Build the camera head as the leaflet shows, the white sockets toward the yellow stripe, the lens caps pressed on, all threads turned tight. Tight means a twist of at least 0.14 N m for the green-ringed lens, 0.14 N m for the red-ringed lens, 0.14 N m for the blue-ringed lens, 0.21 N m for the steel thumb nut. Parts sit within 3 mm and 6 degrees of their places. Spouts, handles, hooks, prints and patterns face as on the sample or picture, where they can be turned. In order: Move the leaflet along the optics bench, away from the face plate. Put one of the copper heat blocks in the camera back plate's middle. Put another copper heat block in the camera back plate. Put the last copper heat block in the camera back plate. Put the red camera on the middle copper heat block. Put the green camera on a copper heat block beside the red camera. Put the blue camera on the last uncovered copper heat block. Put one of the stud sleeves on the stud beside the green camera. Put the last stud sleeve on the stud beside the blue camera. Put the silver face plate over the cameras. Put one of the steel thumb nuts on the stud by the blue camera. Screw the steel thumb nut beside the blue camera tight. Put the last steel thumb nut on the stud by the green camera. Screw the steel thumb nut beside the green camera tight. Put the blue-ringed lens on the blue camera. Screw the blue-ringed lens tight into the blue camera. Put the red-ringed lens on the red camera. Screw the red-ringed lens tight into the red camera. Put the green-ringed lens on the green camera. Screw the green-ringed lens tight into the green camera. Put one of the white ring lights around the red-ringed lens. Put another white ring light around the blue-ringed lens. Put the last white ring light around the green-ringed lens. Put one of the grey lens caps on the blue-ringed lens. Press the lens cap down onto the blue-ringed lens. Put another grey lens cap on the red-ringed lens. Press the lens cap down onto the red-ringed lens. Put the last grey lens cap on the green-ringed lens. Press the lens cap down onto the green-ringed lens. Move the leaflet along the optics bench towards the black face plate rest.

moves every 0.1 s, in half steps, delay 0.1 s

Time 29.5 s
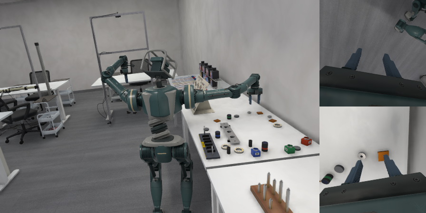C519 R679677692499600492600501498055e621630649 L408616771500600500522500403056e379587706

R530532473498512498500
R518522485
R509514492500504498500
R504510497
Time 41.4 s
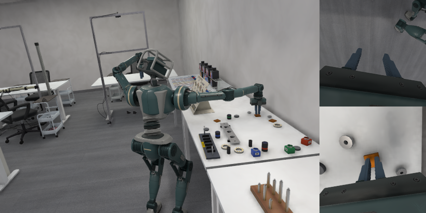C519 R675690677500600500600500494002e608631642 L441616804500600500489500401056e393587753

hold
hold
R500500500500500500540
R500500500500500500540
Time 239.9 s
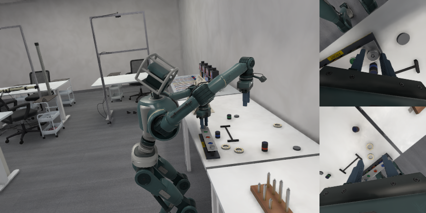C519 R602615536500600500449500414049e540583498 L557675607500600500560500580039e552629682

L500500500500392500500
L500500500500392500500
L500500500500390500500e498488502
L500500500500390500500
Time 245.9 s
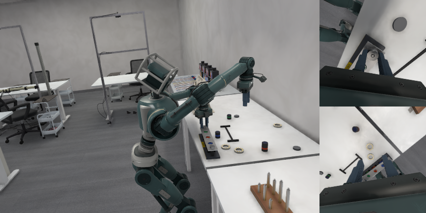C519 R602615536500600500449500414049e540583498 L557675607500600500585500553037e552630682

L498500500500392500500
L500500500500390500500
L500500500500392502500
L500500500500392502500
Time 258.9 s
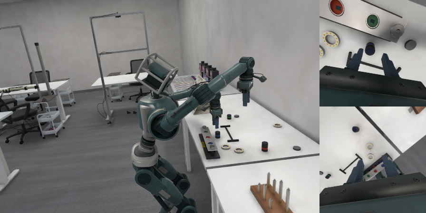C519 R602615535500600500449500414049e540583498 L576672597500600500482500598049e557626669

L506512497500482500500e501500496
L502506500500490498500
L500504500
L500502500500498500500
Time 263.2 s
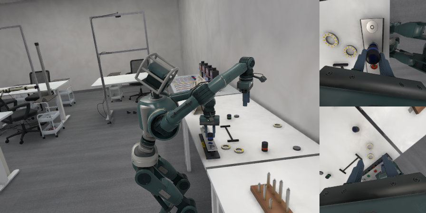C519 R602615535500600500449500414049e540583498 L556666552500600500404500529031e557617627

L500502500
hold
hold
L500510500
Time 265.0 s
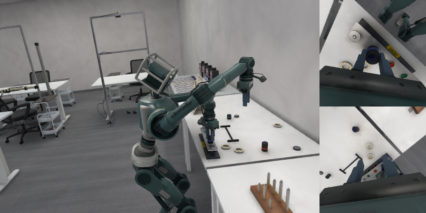C519 R602615536500600500449500414049e540583498 L556670552500600500461500592032e558622627

L500502498500600500500
L500502498500600502500
L500502500500600502500
L500502500500600500500
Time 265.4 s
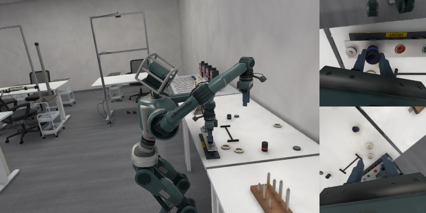C519 R602615536500600500449500414049e540583498 L556670552500600500545500590032e558623627

L500502500500600500500
L500502498500600502500
L500502498500592502500
L500502498500556500500
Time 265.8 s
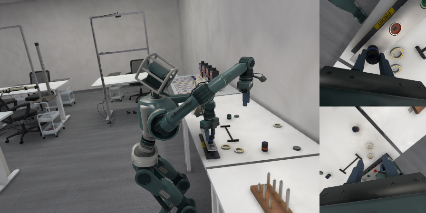C519 R602615536500600500449500414049e540583498 L556670552500600500590500543032e558624627

L500502500500520500500
hold
hold
L500502500500454500510
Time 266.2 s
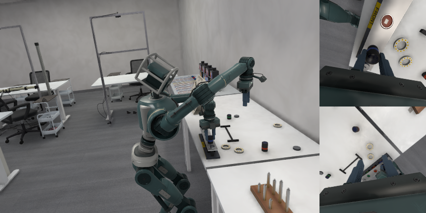C519 R602615536500600500449500414049e540583498 L556670552500600500598500518032e558624627

L500502500500408500500
L500502500500392500500
L500500500500390500500
L500500500500390500500
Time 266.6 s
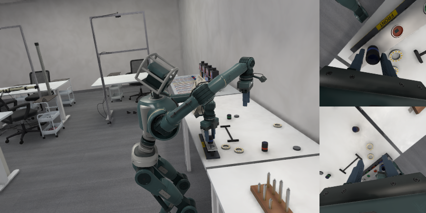C519 R602615535500600500449500414049e540583498 L556671552500600500574500567042e558624627

L500500500500392500500
L500500500500392500500
L500500500500392500500
L500500500502392500500
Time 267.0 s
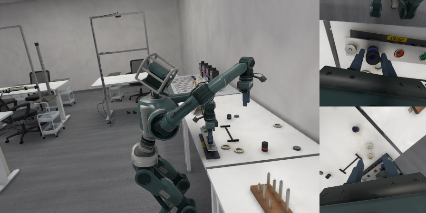C519 R602615536500600500449500414049e540583498 L556671552500600500490500600042e558622627

L500500500502392500500
L500500500500392498500
L500500500500390498500
L500500500500390500500
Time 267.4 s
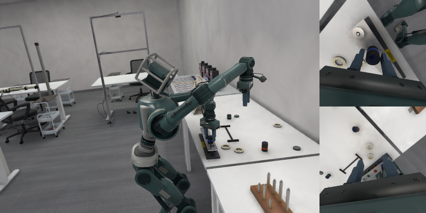C519 R602615535500600500449500414049e540583498 L556671552500600500427500568042e557620627

L500500500500392500500
L500500500500392500500
L500498500500392498500
L500498500500392498500
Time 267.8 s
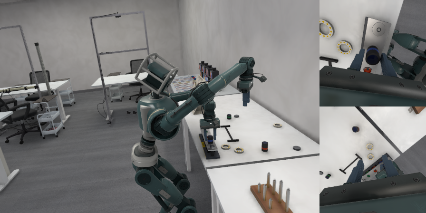C519 R602615536500600500449500414049e540583498 L556671552500600500402500482042e557617627

L500500500500392500500
L500500500500392500500
L500500500500392500500
L500502502502392500500
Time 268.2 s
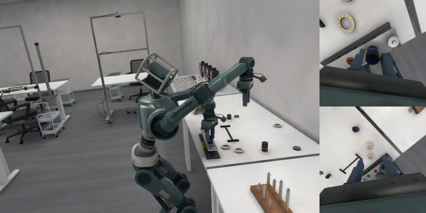C519 R602615536500600500449500414049e540583498 L556671552500600500439500421042e556614627

L500500500502392500500
L500500500500392500500
L500500500500392498500
L500498500500390498500
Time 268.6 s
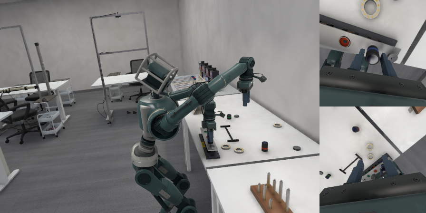C519 R602615535500600500449500414049e540583498 L556671552500600500527500404042e555610627

L500500500500396500500
L500500500500426500500
L500500500500458500485
hold
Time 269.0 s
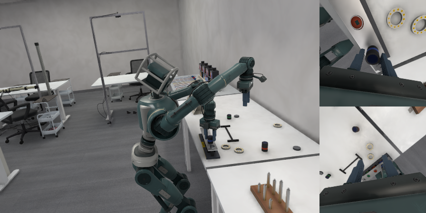C519 R602615536500600500449500414049e540583498 L556671552500600500578500437042e554607627

L500500500500506500500
L500500500500546500500
L500500500500584500500
L500500500500600502500
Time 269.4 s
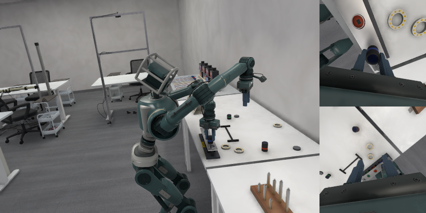C519 R602615535500600500449500414049e540583498 L556671552500600500573500431032e554607627

L500500500500602502500
L500500500500602500500
L500500500500602500500
L500500500500602502500
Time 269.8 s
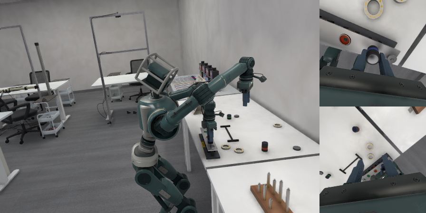C519 R602615536500600500449500414049e540583498 L556671552500600500495500400032e556612627

L500500500500604502500
L500500500500604502500
L500500500500602502500
L500500500500602502500
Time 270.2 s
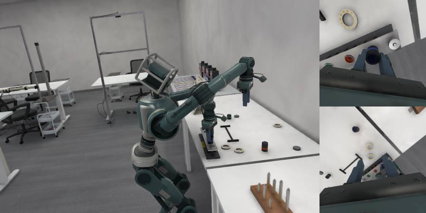C519 R602615536500600500449500414049e540583498 L556671552500600500425500433032e557616627

L500500500500602502500
L500500500500602502500
L500500500500602502500
L500500500500602500500
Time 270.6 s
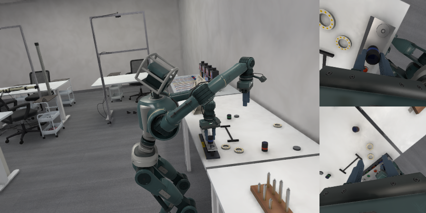C519 R602615536500600500449500414049e540583498 L556671552500600500400500505032e557618627

L500500500500602500500
L500500500500604502500
L500500500500604502500
L500500500500602500500
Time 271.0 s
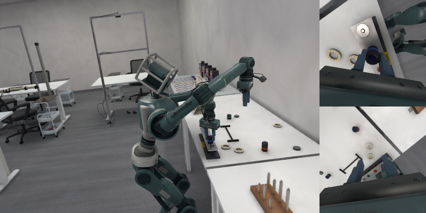C519 R602615536500600500449500414049e540583498 L556671552500600500426500567032e558620627

L500500500500602500500
L500500500500602502500
L500500500502602502500
L500500500500602500500
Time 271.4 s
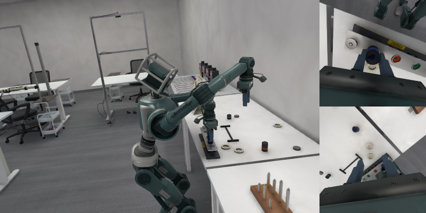C519 R602615536500600500449500414049e540583498 L556671552500600500495500600032e558622627

L500500500500602500500
L500500500500604500500
L500500500500604500500
L500500500500602500500
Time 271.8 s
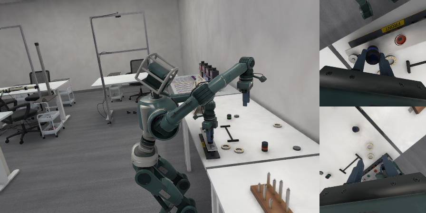C519 R602615536500600500449500414049e540583498 L556671552500600500567500574032e558623627

L500500500500594500500
L500500500502560500500
hold
hold
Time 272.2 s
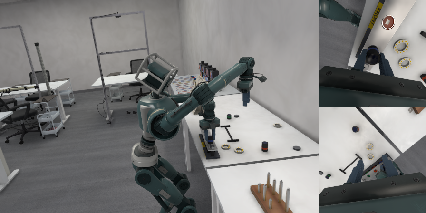C519 R602615536500600500449500414049e540583498 L556671552500600500598500518032e558624627

L500500500500500500500
L500500500500492500510
L500500500500454500500
L500500500500414500500
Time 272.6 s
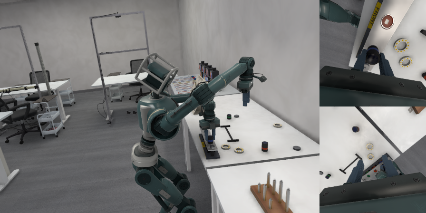C519 R602615536500600500449500414049e540583498 L556671552500600500598500520032e558624627

L500500500502396500500
L500500500502392500500
L500500500500390500500
L500500500500390500500
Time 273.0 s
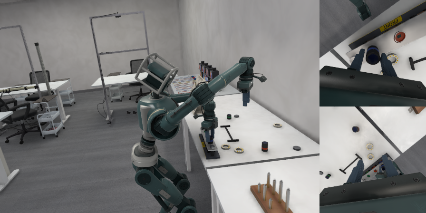C519 R602615535500600500449500414049e540583498 L556671552500600500551500586042e558622627

L500500500500392500500
L500500500500392498500e500500500
L500500500500392498500
L500500500500392500500
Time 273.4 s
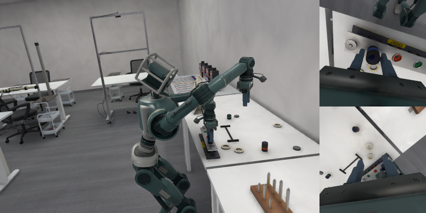C519 R602615535500600500449500414049e540583498 L556671552500600500480500598042e558622627

L500500500500392500500
L500500500500392500500
L500500500500392500500
L500500500500392500500
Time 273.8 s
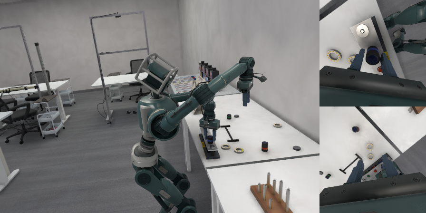C519 R602615535500600500449500414049e540583498 L556671552500600500415500552042e557620627

L500500500500392500500
L500500500502390500500
L500500500502390500500
L500500500500392498500
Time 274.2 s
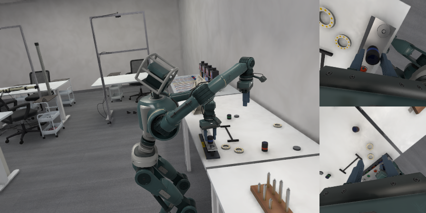C519 R602615536500600500449500414049e540583498 L556671552500600500408500462042e557617627

L500500502500392498500
L500500500500392500500
L500500500500392500500
L500500500502392500500
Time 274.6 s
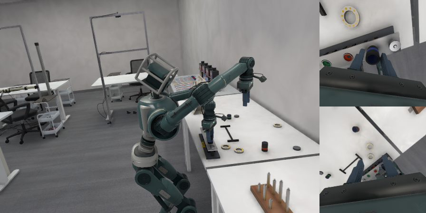C519 R602615536500600500449500414049e540583498 L556671552500600500456500410042e556615627

L500500500500392500500
L500500500500392500500
L500500500502392500500
L500500500502398500500
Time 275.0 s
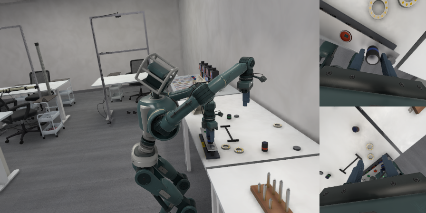C519 R602615536500600500449500414049e540583498 L556671552500600500536500407042e555611627

L500500500500424498500
L500498500500458498485
L500500500500484500500
L500500500500506502500
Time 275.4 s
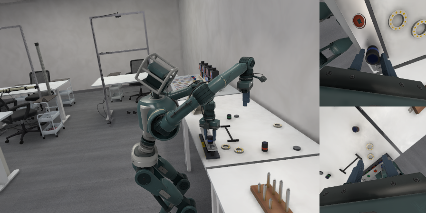C519 R602615536500600500449500414049e540583498 L556671552500600500582500442033e554608627

L500500500500546502500
L500500500500584500500
L500500500500600500500
L500500500500602502500
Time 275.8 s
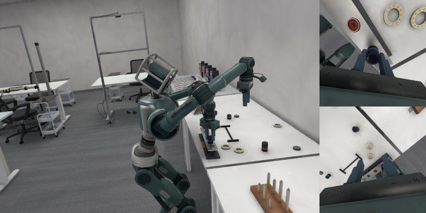C519 R602615535500600500449500414049e540583498 L556671552501600500558500419032e555609627

L500500500500602502500
L500500500500602502500
L500500500500602502500
L500500500500602502500
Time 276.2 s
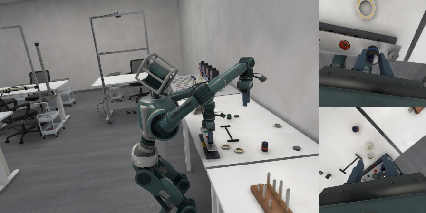C519 R602615536500600500449500414049e540583498 L556671552501600500484500401032e556613627

L500500500500602502500
L500500500500602502500
L500500500500604502500
L500500500500604502500
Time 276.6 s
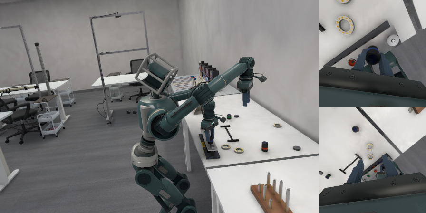C519 R602615536500600500449500414049e540583498 L556671552500600500419500441032e557616628

L500500500500602502500
L500500500500602500500
L500500500500602500500
L500500500500602502500
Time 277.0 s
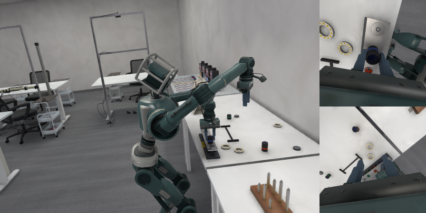C519 R602615536500600500449500414049e540583498 L556671552500600500401500515032e557619628

L500500500500602502500
L500500500500602500500
L500500500500604500500
L500500500502604500500
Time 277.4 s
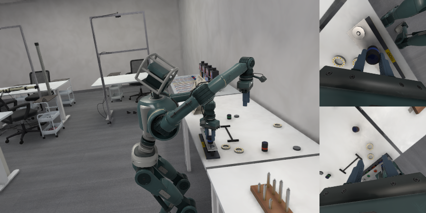C519 R602615536500600500449500414049e540583498 L556671552500600500441500580032e558621628

L500500500502602500500
L500500500500602502500
L500500500500602500500
L500500500500602500500
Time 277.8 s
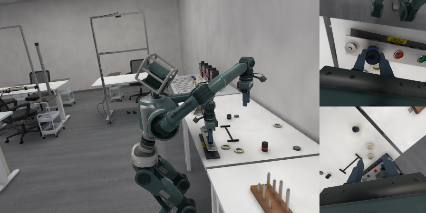C519 R602615536500600500449500414049e540583498 L556671552500600500524500597032e558623627

L500500500500602500500
L500500500500602500500
L500500500500604500500
L500500500500596500500
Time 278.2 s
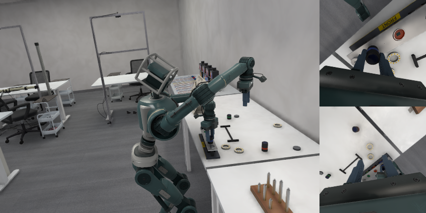C519 R602615536500600500449500414049e540583498 L556671552500600500586500552032e558624627

L500500500500560500500
hold
hold
hold
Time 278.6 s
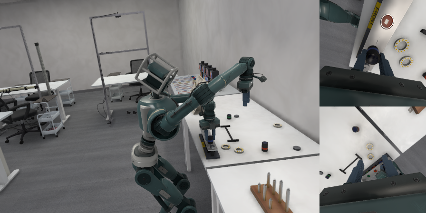C519 R602615536500600500449500414049e540583498 L556671552500600500598500518032e558624627

L500500500500454500510
L500500500502408500500
L500500500502392500500
L500500500500392500500
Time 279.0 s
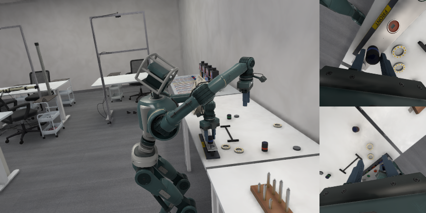C519 R602615536500600500449500414049e540583498 L556671552500600501581500558042e558623627

L500500500500392500500
L500500500500392500500
L500500500500392498500
L500500500500392498500
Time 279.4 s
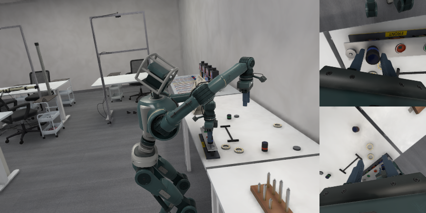C519 R602615535500600500449500414049e540583498 L556671552500600500512500599042e558622627

L500500500500392500500
L500500500500392500500e500500500
L500500500500390500500
L500500500500390500500
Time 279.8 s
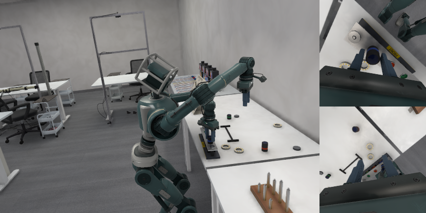C519 R602615535500600500449500414049e540583498 L556671552500600500443500582042e558621627

L500500500500392500500
L500500500500392500500
L500500500502392500500
L500500500502392500500
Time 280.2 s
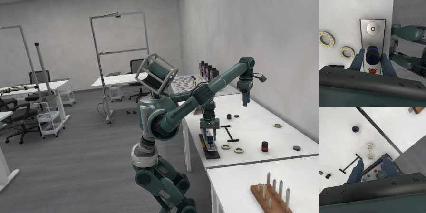C519 R602615536500600500449500414049e540583498 L556671552500600500400500503042e557619627

L500500500500392498500
L500500500500392498500
L500500500500392500500
L500500500500392500500
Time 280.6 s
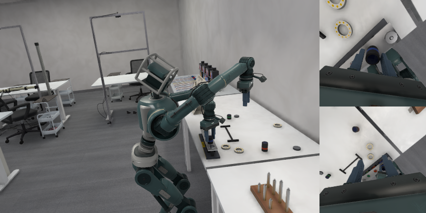C519 R602615536500600500449500414049e540583498 L556671552500600500430500429042e557616627

L500500500500390500500
L500500500502392500500
L500500500502392500500
L500500500500392498500
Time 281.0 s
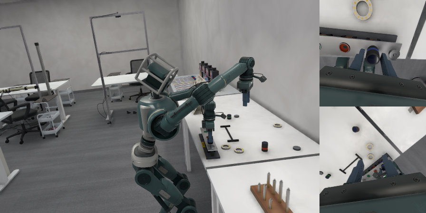C519 R602615536500600500449500414049e540583498 L556671552500600500505500400042e556612627

L500500502500392498500
L500500500500396500500
L500500500500424500500
L500500500500458500486
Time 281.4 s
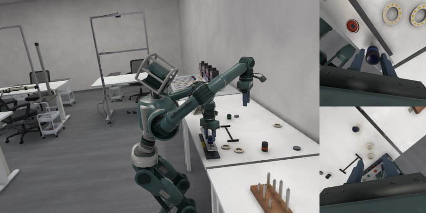C519 R602615536500600500449500414049e540583498 L556671552500600500574500433042e555608627

L500500500
L500500500500506500500
L500500500500546500500
L500500500500584502500
